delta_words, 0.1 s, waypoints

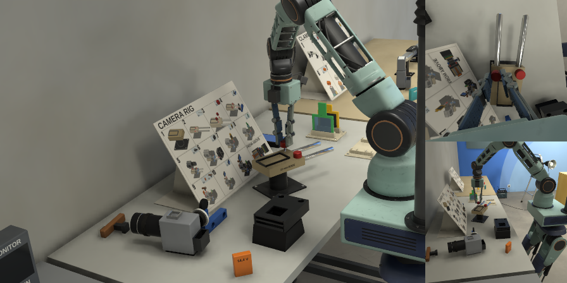R 146 730 1775, -1 100 -1, 76 1 -65, 23. Base. Camera 870, -4 38 93, 100 10 0

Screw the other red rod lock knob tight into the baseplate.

R down 5 cw 1 tipright 1 close 23 B500500500
